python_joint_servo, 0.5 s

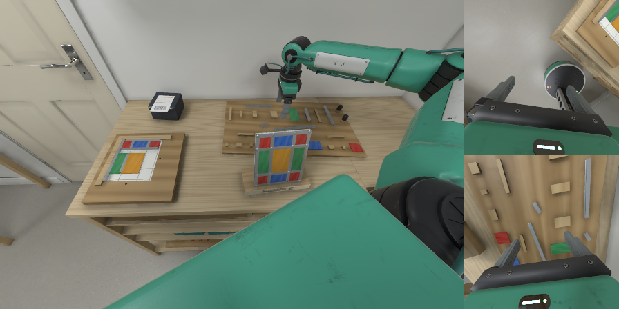R joints 103 73 -108 99 -87 84 -36, 548 -488 104, 0 1 -100, 88 -48 0, 95. L joints 127 83 -100 127 110 -108 47, 384 401 274, 0 0 -100, 0 -100 0, 110. Torso joints 584. Base. Head -28 52. Camera 120 -36 548, 54 -29 -79, -47 -88 0
right.servo_j([1.804, 1.276, -1.883, 1.727, -1.516, 1.464, -0.629])
right.gripper.move(0.095)
left.servo_j([2.209, 1.445, -1.746, 2.216, 1.921, -1.882, 0.820])
left.gripper.move(0.110)
torso.move(0.584)
base.move(0.000, 0.000, 0.000)
head.move(-0.489, 0.903)

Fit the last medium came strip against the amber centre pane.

right.servo_j([1.810, 1.380, -1.916, 1.523, -1.523, 1.455, -0.917])
